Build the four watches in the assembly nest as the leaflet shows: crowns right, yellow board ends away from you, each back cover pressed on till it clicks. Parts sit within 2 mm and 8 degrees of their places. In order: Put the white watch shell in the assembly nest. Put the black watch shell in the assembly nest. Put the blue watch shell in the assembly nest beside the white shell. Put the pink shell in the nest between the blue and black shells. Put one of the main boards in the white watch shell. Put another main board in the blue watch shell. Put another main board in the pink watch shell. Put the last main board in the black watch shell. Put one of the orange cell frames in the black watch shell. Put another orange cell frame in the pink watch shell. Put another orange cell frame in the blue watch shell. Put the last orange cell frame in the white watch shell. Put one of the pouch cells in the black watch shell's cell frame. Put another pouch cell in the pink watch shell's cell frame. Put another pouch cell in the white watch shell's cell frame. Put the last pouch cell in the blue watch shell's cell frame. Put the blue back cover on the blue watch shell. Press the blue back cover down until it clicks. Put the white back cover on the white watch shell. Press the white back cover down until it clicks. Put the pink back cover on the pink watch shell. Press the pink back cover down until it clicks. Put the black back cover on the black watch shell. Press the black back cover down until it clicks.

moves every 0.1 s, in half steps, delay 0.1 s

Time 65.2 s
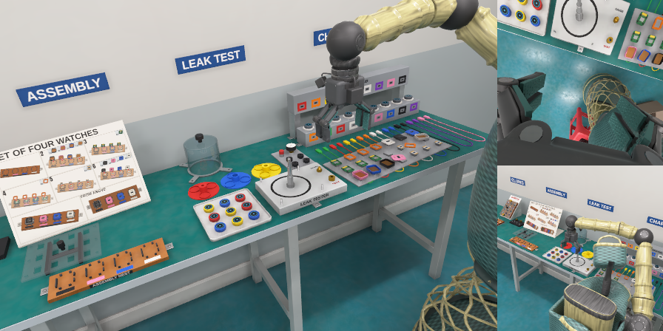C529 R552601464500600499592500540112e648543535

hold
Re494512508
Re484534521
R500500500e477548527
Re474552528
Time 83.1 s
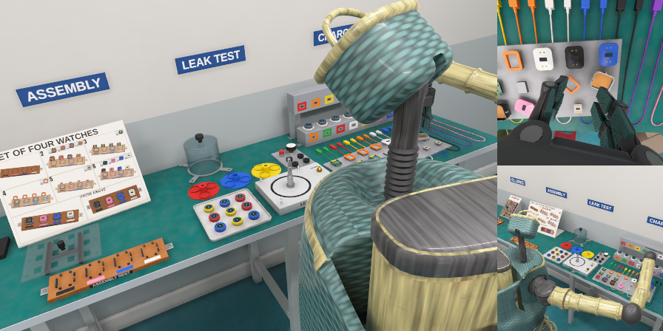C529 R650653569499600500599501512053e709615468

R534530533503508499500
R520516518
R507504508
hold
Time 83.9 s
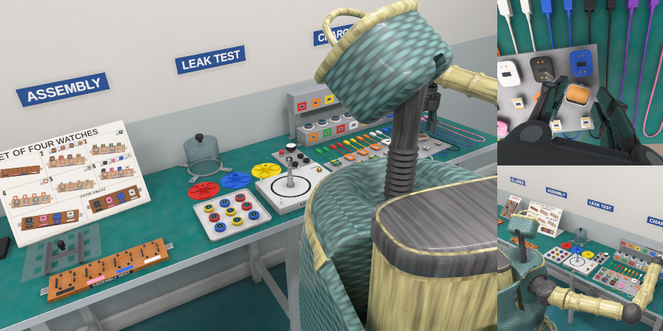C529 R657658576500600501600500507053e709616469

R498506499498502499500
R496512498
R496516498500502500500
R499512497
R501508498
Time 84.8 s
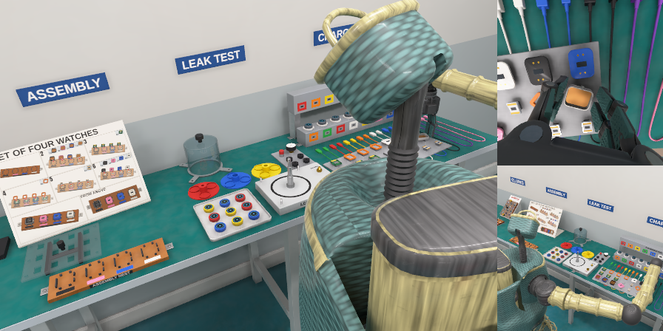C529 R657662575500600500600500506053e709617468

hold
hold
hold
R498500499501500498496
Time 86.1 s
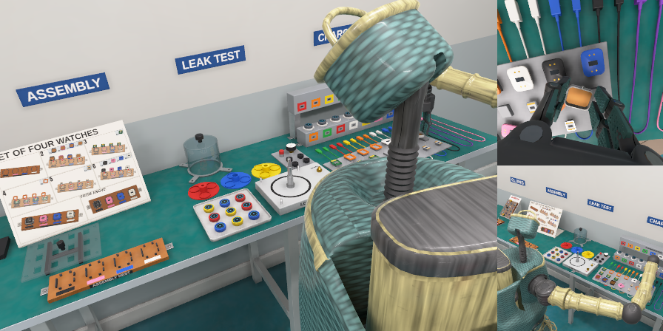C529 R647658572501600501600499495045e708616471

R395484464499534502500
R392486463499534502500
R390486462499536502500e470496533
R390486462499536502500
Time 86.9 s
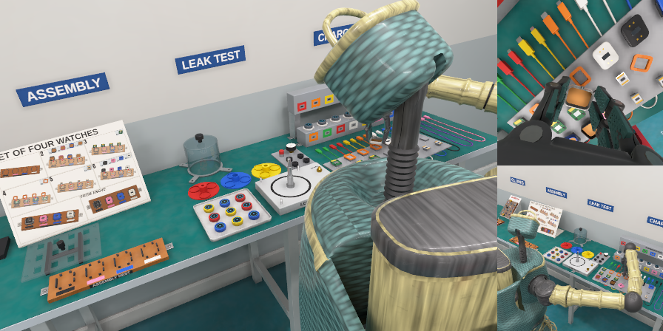C529 R598652555501600500581500442045e693610485

R390492462499536502500e445490544
R392492463499536502500e444488543
R390492462499538502500e437484544
R392494463500538500500e436480541
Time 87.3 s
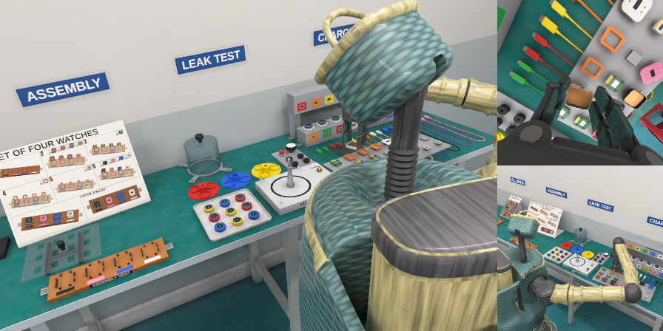C529 R577651548500600500565500424045e681607494

R393496461500536500500e428482543
R391496460499536502500e425484541
R390498462499536502500e421484539
R392498463499536502500e418480536
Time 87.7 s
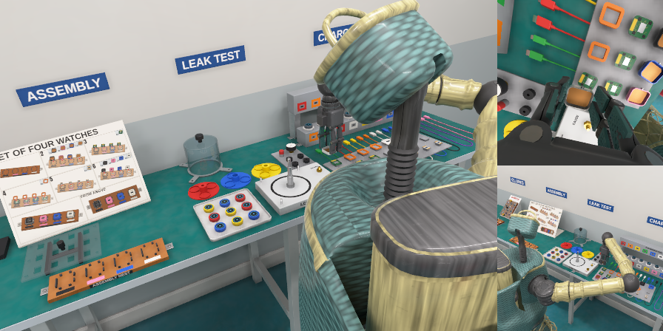C529 R551650539501600500538499408045e664603504

R394498463499536502500e417482533
R400498464502534501500e419486529
R414500468502528501500
R430500475499522502500
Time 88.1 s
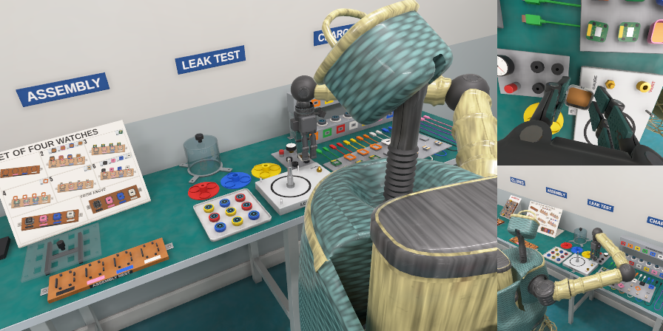C529 R529650532501600500514500401045e646599510

R453500483499516502500
R474500490499510502500
R489500495
hold
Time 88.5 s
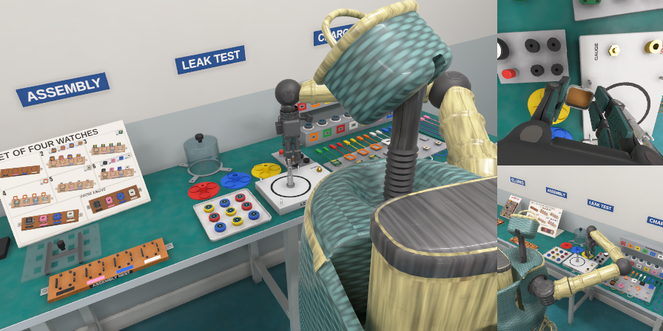C529 R522650529500600499506499400045e640598512

hold
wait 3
R502500501
hold
hold
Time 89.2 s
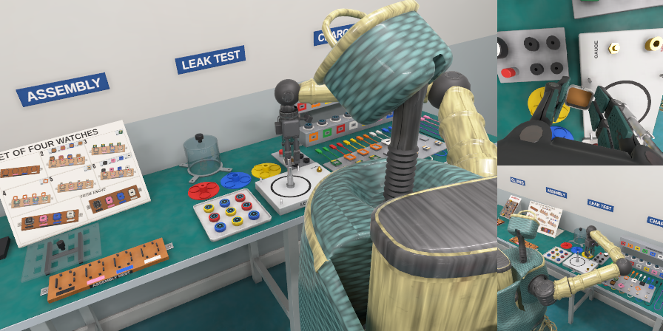C529 R523650529500600499506499400045e641598512

hold
B500500502
B500500511
B500500523
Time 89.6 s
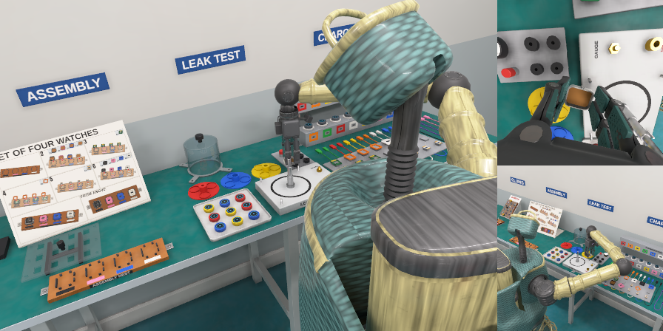C529 R521650529499600499507499400045e639598513

R496500498501500498500 B500500534
R496500498 B500500545
B500500555
B500500563
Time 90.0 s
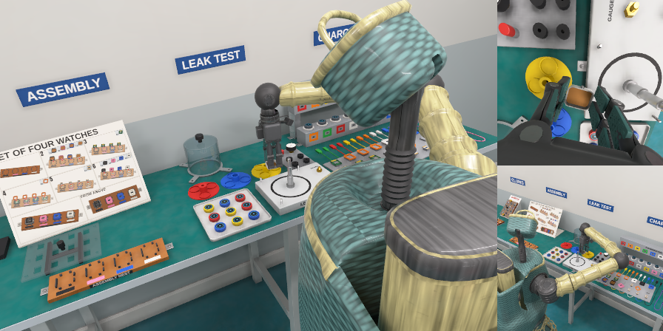C529 R495650522500600499523499403045e618597522

R496500498 B500500569
B500500574
B500500577
B500500579
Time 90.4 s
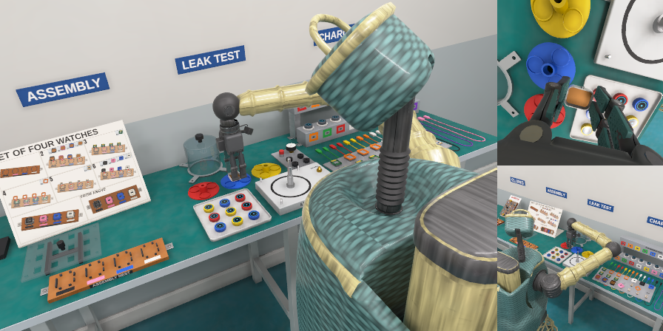C529 R465650507500600500541499409045e582597532

B500500578
B500500574
B500500570
B500500564
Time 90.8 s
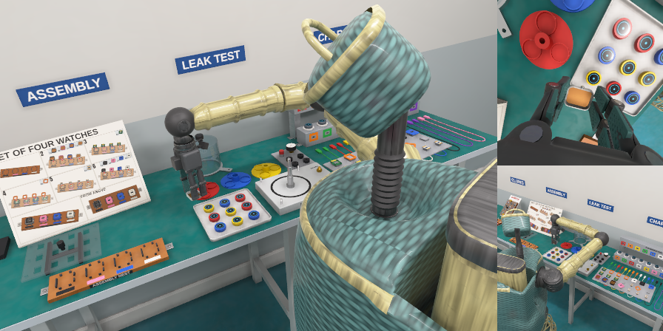C529 R435650483501600500561499420045e542597534

B500500555
B500500546
R502500501 B500500536
B500500525
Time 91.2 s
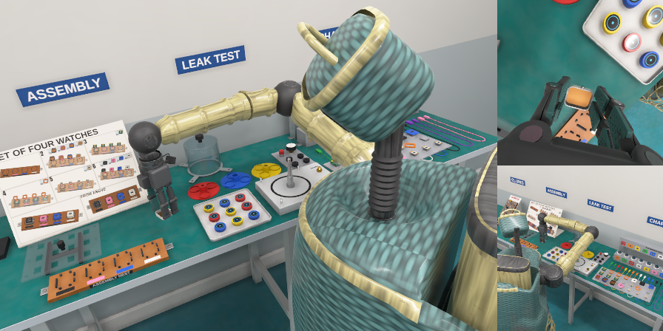C529 R419650464501600500571499430045e518597530

R501498503 B500500513
R503498503
hold
hold
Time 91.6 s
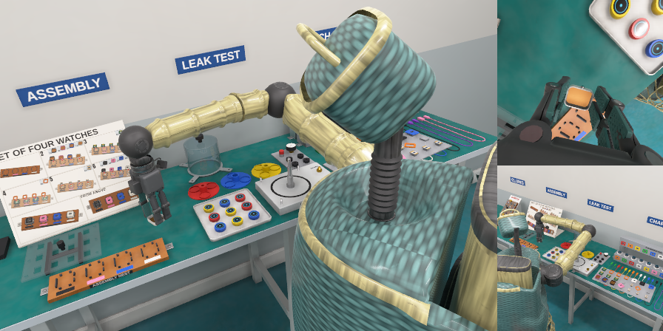C529 R417650462500600500573500432045e515597530

hold
R499498488500506500500
R497500477500514500500
R495506463500522500500
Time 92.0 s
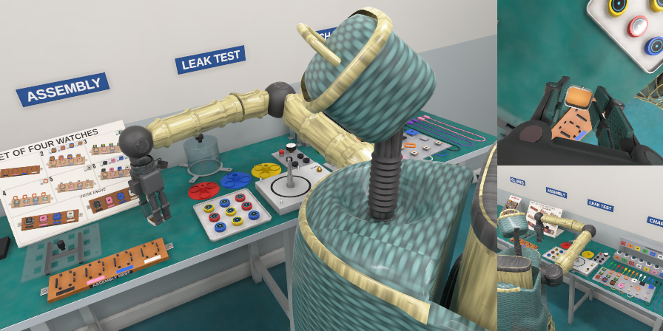C529 R416650459500600500569499428045e514597529

R493514453500528500500
R492524450500530500500
R492528450500530500500
R494528456500528500500
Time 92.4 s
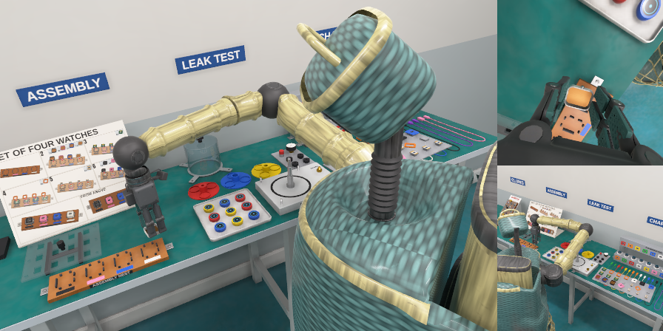C529 R415655449501600500552500415045e507596525

R494524460499524502500
R495516472499516502500e483506490
R497508481500510500500e487508494
R500504491
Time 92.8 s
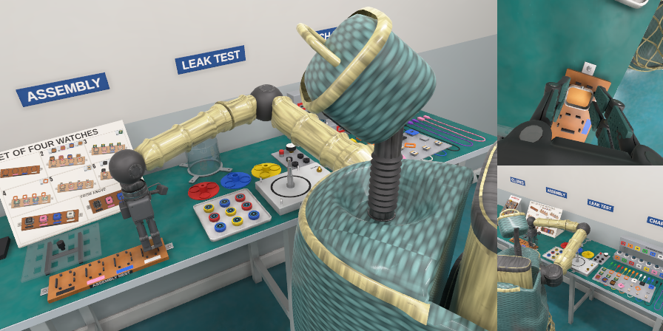C529 R414659443501600500540500408045e503597522

hold
hold
hold
R498506499
R498512499
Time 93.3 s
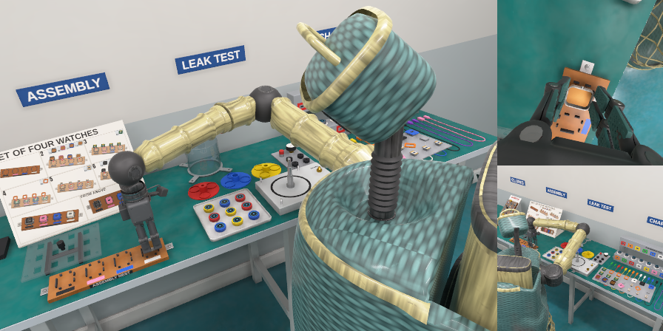C529 R414659443501600500540500408045e502597522

R500514500
R500510500
R500508500
R500506500
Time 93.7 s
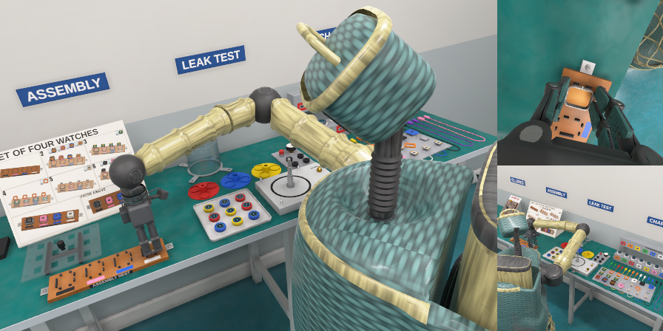C529 R413662442501600500540500408045e502598522

hold
hold
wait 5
R501500498500500500510
R501500498500500500507
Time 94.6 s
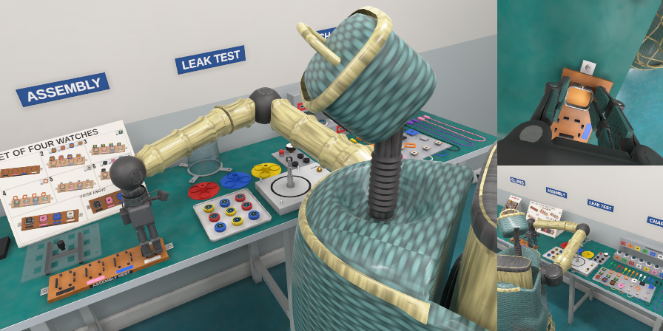C529 R413662443500600500540500408045e502598522

hold
hold
R498500499
hold
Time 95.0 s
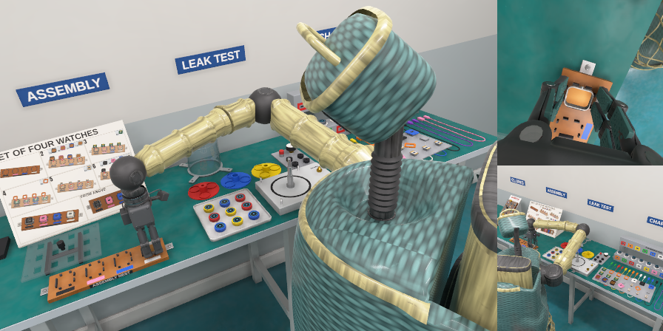C529 R414662442500600500540500408053e502598522

hold
hold
R505488504500496500500
R510472513500490500500
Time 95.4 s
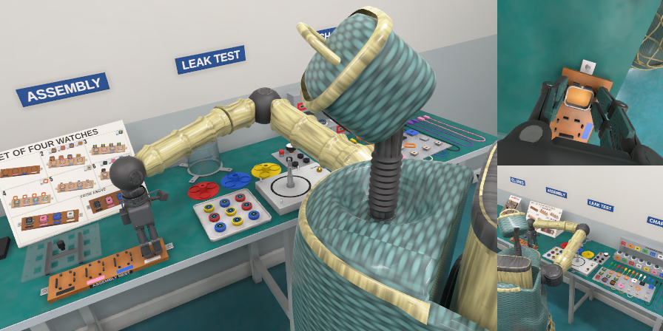C529 R414661443501600500542500409053e502598522

R524454530500476500500
R539448550500462500494
R554464570500450500500e574506544
R561488580501440498500e583524550
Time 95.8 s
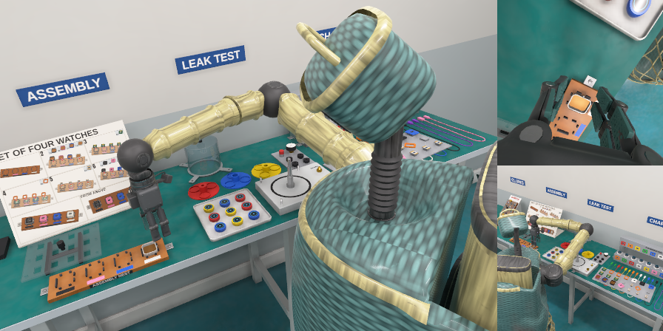C529 R422652453500600500563500423046e514596529

R563500585501436498500
R565500586501436498500
R565498586501436498500
R566500587501436498500e596526536
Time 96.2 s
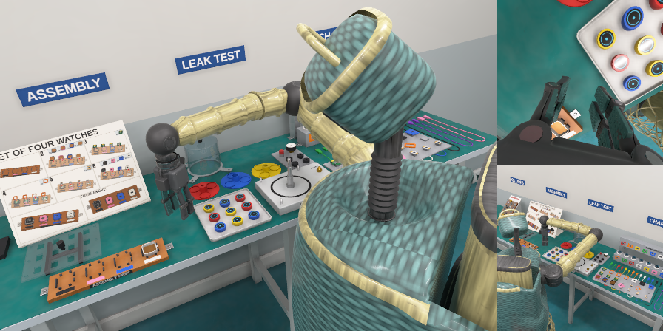C529 R438652474500600500594500467047e534601539

R565500586501436498500e597528532
R564496588501436498500e598522526
R565496586503436499500e596520521
R565496586503434499500e597520517
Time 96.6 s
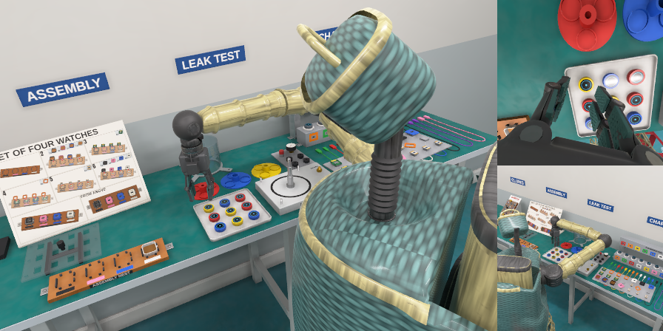C529 R452652493500600501599500515046e556606545

R565496586501434498500e597518513
R564498583501436498500e593522509
R559500579501440498500e583520504
R552502569501448498500e572518501
